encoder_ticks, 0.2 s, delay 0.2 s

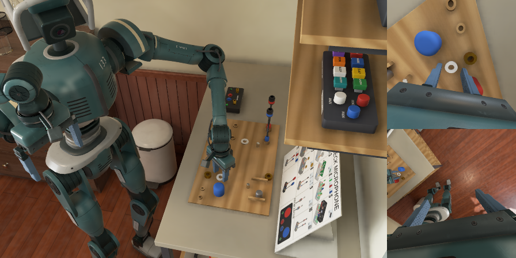R joints -8 131 42 110 -41 98 -137, 321 -265 533, 0 0 -100, 0 -100 0, 110. L joints 59 48 -92 96 -114 68 124, 417 239 29, -1 0 -100, -95 31 1, 45. Torso joints 501. Base. Camera 931 -518 1152, -46 55 -69, 80 59 -6
1955,3537,2521,3303,1578,3164,485,110,2715,2597,1001,3137,749,2818,3464,45,501,0,0,2048

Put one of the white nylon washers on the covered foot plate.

1955,3538,2521,3303,1578,3163,485,110,2702,2589,997,3122,735,2800,3464,45,501,0,0,2048
